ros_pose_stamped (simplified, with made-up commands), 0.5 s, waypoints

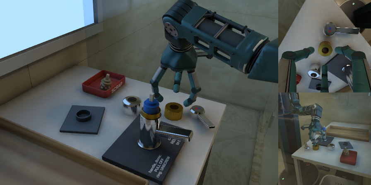R 397 -24 68, 0 1 -100, -59 81 1, 66, tips 0 -41 152, 36 21 152, -36 21 152. Base. Camera -2 442 434, 66 -55 -51, -63 -78 4
pose: {position: {x: 0.3971, y: -0.0238, z: 0.0684}, orientation: {x: -0.310, y: 0.951, z: 0.003, w: 0.000}}
gripper: {position: 0.0662}
thumb: {thumb_x: 0.0000, thumb_y: -0.0413, thumb_z: 0.1520}
index: {index_x: 0.0361, index_y: 0.0208, index_z: 0.1521}
middle: {middle_x: -0.0357, middle_y: 0.0206, middle_z: 0.1520}
base: {forward: 0.0000, left: 0.0000, turn_left: 0.000}

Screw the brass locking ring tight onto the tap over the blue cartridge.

pose: {position: {x: 0.3933, y: -0.0251, z: 0.0210}, orientation: {x: -0.288, y: 0.958, z: 0.001, w: 0.002}}
gripper: {position: 0.0663}
thumb: {thumb_x: 0.0000, thumb_y: -0.0414, thumb_z: 0.1520}
index: {index_x: 0.0357, index_y: 0.0211, index_z: 0.1520}
middle: {middle_x: -0.0353, middle_y: 0.0199, middle_z: 0.1521}
base: {forward: -0.0001, left: 0.0000, turn_left: 0.000}
